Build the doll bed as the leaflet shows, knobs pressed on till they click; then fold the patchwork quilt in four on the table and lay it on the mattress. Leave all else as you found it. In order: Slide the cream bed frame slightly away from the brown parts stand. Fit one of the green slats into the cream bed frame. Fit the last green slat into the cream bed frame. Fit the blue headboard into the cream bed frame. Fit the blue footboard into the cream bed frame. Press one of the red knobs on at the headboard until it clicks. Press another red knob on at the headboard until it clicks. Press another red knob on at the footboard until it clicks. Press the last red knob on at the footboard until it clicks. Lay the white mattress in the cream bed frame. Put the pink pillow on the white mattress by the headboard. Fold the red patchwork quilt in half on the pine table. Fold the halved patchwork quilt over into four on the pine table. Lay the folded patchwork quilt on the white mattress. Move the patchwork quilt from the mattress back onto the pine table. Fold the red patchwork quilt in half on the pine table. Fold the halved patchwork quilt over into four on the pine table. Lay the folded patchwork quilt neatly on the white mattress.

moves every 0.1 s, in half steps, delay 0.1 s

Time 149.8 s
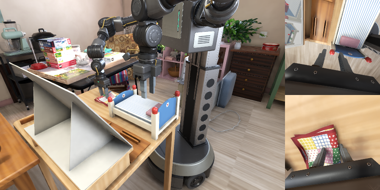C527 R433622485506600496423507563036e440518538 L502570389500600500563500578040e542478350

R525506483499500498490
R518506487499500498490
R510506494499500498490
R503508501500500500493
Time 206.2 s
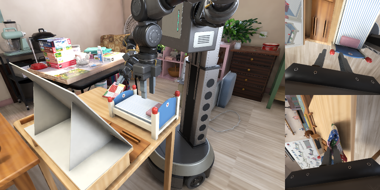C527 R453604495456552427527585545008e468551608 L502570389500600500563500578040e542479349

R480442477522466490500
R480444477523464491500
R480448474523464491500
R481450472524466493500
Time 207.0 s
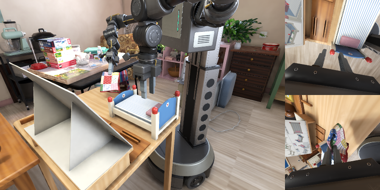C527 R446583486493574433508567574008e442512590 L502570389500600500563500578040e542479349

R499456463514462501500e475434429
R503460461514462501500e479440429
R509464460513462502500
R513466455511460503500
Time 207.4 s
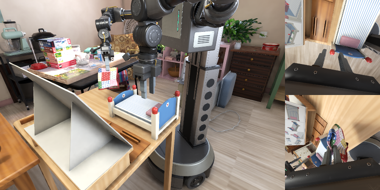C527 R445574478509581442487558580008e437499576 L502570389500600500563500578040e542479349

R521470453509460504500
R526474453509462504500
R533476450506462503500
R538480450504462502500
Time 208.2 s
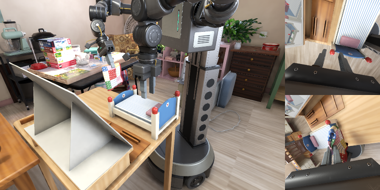C527 R459563457533588465441548565007e438486543 L502570389500600500563500578040e542479349

R577496434501482502500
R581502432500490500500
R582514431500496500500e528506421
R582524431
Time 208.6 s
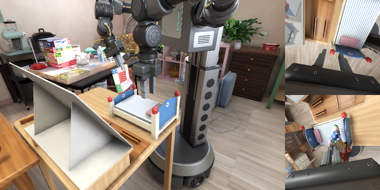C527 R474562444536588470432547557007e443486525 L502570388500600500563500578040e542479349

R581536432
R574542440
R545530462
R517512485
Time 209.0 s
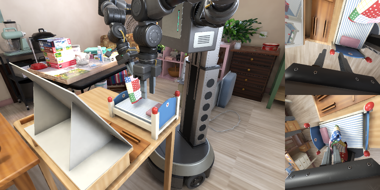C527 R490569430536588471432547556007e450490509 L502570388500600500563500578040e542479349

hold
hold
R499500503
hold
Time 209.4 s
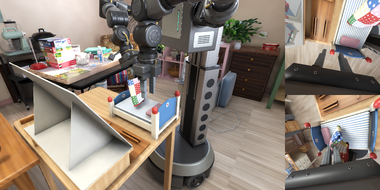C527 R493570428536588470432547556007e451492507 L502570389500600500563500578040e542479349

R499500503
hold
hold
hold
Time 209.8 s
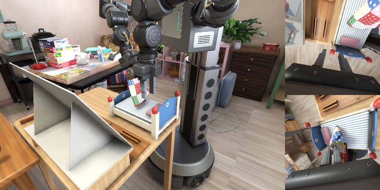C527 R493571429536588470432547556007e451492507 L502570388500600500563500578040e542480349

hold
hold
hold
hold
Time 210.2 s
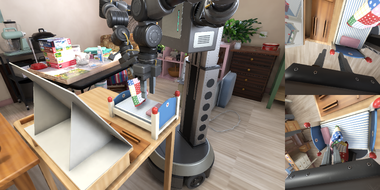C527 R492571429536588470432547556007e451492507 L502570388500600500563500578040e542480349

hold
R500500500
hold
hold
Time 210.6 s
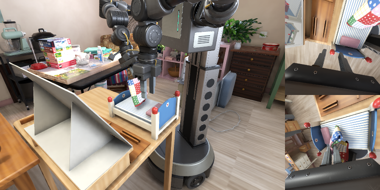C527 R492571429536588470432547556007e451492507 L502570389500600500563500578040e542480349

hold
hold
hold
hold
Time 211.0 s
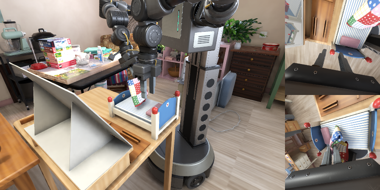C527 R492571429536588470432547556007e451492507 L502570388500600500563500578040e542480349

hold
hold
hold
hold
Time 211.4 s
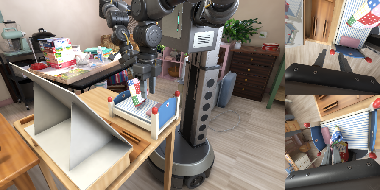C527 R492571429536588470432547556007e451492507 L502570388500600500563500578040e542480349

hold
hold
hold
hold
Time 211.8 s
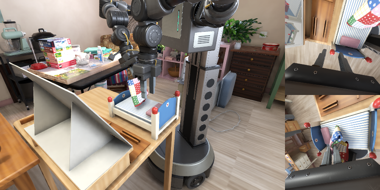C527 R492571429536588470432547556007e451492507 L502570388500600500563500578040e542480349

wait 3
R503500498
R520502486499504498500
R536504474496510498500
R544510468495514496500
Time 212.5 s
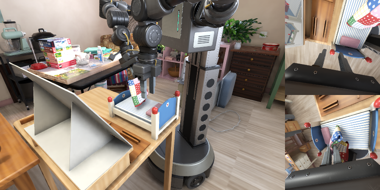C527 R494571428536588470433547557007e451492506 L502570389500600500563500578040e542479349

R539514468494514494500
R526518478494510494500
R511520491495506496500
R490522511496502498500
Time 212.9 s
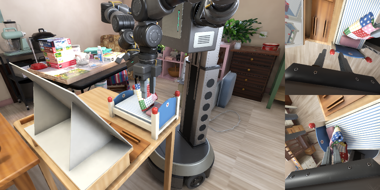C527 R501573422536586464439551561007e453498503 L502570388500600500563500578040e542480349

R472524523497498499500
R459528533499494498500
R457534537500492500500
R455542538501490502500
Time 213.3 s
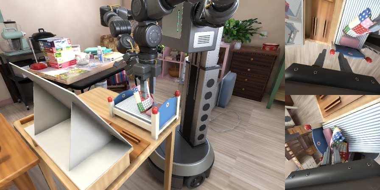C527 R498578424537585462440553560007e450502507 L502570388500600500563500578040e542479349

R458546536504490502500
R461550532505492504500
R463552531505494504500
R466550529503496505500
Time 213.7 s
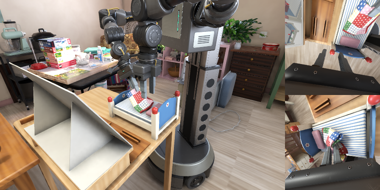C527 R488588433539586467435551556007e447506513 L502570389500600500563500578040e542480349

R470546527502498503500
R475538521502498503500
R478530518503500505500
R484520512502500503500
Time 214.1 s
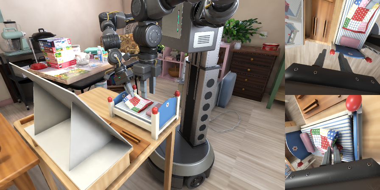C527 R482597438538587469432548556007e446510515 L502570389500600500563500578040e542480349

R491514508
R496506505
hold
hold
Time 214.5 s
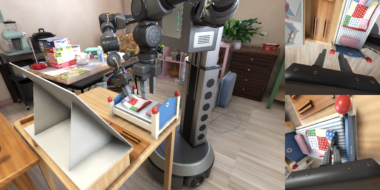C527 R479601439536588470432547556007e446512516 L502570388500600500563500578040e542480349

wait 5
R502496499500500500523
R502492499
R500488500
R498488501e498484501
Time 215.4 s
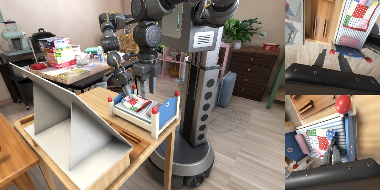C527 R480600439536588470432547556012e446511516 L502570388500600500563500578040e542480349

R494476506
R489460509
R483444515
R477434520504500502500
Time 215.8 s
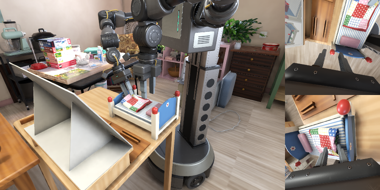C527 R479595440536588470432547556030e445507518 L502570388500600500563500578040e542480349

R471422526506500506500
R465412527508500509500
R460406530509498511500
R463410531511498510500
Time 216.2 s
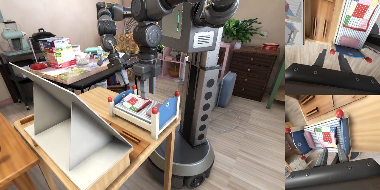C527 R474582444533590472431544557030e443494522 L502570389500600500563500578040e542480349

R468426528509500507500
R477446520506500506500
R488472512
hold
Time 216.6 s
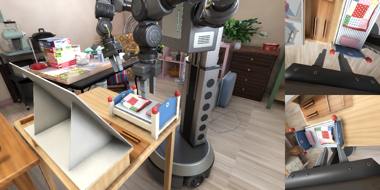C527 R466564450527594478428535559030e443480526 L502570389500600500563500578040e542480349

R500500500
hold
R495502503 L498502504500500500513
R480508521498500497500 L486516524502502499500
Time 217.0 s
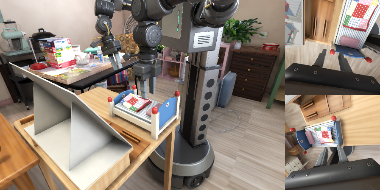C527 R465563451527594478427534559030e444479526 L502570388500600500563500578040e542480349

R462516541493500492500e480512553 L473532548503504498500
R442522559490500487500 L460546570502506496500
R433524567489500485500 L451552582504508495500e402524550
R442522559491500489500 L449556588504510495500
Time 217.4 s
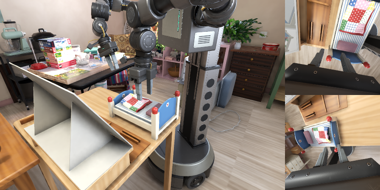C527 R460565456529592476428538558030e440481535 L499575394501600501564498577053e531482353

R460514542493500492500 L452556584505508497500
R482506520 L454556583505508497500
R494502506 L455554577505508497500
L465542562503506498500
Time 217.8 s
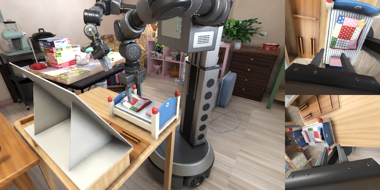C527 R449569467537588470432547556030e437486546 L487588414505600504569493572053e512490365

L477526539
L488510519501502502500
hold
hold
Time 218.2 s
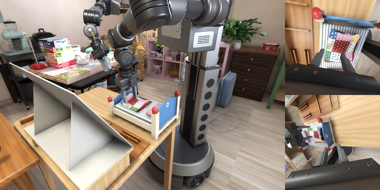C527 R449569467537588471432547556030e437486546 L481594423507600505571491570053e504496373

hold
hold
hold
hold
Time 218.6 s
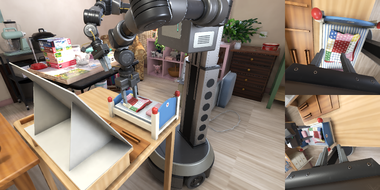C527 R449569467536588471432547556030e437486546 L481594423506600506571491569053e504496373

L498500501
hold
hold
hold
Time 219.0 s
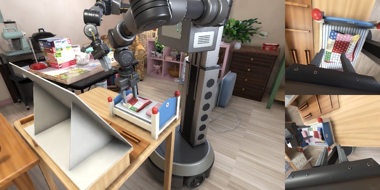C527 R449569467536588471432547556030e437486546 L481594423506600506571491569053e504496373

L501518502
L503534501e494518506
L502542499
L499534498
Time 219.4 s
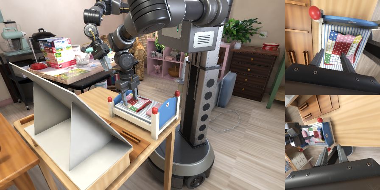C527 R449569467536588471432547556030e437485546 L481597424506600506571491569053e503498374

L500524500
L502514499
L500508500
L500502500
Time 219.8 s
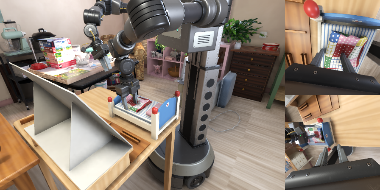C527 R449569467536588471432547556030e437485546 L481603423506600506571491569053e502502375

hold
hold
L500502500498500501500
L500504500498500504500
hold
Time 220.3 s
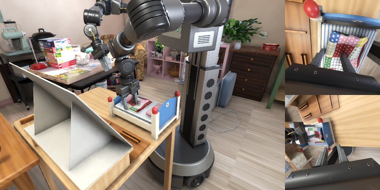C527 R449569467536588471432547556030e437485546 L481603424506600505572492569053e502502375

hold
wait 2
L505502504502500496488
L509502507507500491500
L509502507
